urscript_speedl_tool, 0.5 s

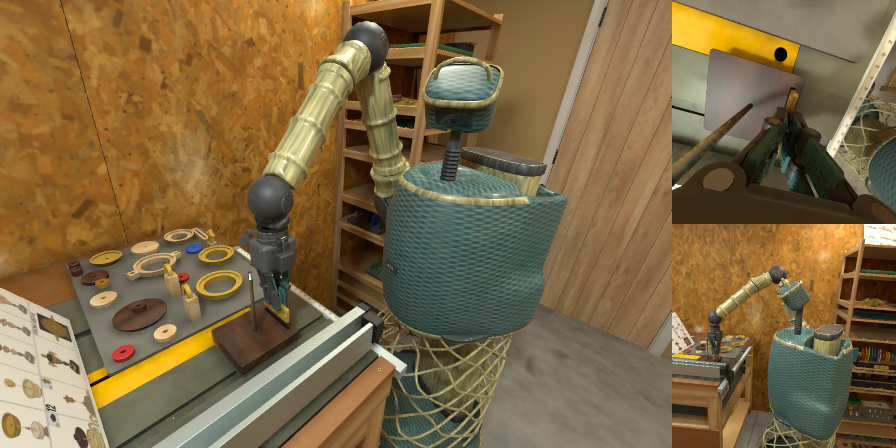R -116 430 542, 0 100 -1, 70 0 71, 5. Base. Camera 1401, 2 41 91, 100 -4 0

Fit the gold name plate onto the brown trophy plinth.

speedl(in_tool([0.002, 0.001, 0.032, -0.02, -0.01, 0.00]), a=5)
rq_move(254)
set_base([0.000, 0.000, 0.000])
